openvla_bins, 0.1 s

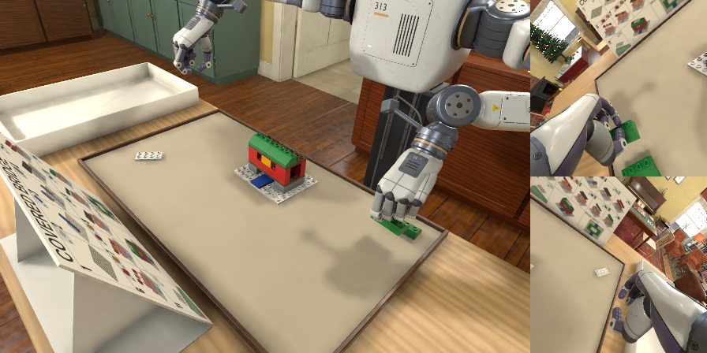R -184 -268 937, -3 81 59, -77 36 -53, 8, tips 17 30 107, 18 63 108, 6 44 74, -10 41 66, -22 39 59. L 225 77 670, -3 81 59, 72 -40 57, 0, tips 18 -35 107, 19 -54 108, 7 -45 63, -10 -41 57, -21 -41 51. Base. Camera 519, 3 -81 -59

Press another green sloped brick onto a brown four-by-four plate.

128 128 128 128 128 128 23 128 128 128 128 128 128 128 128 128 128 128 128 128 128 128 118 116 134 128 128 128 0 128 128 128 128 128 128 128 128 128 128 128 128 128 127 128 128 128 128
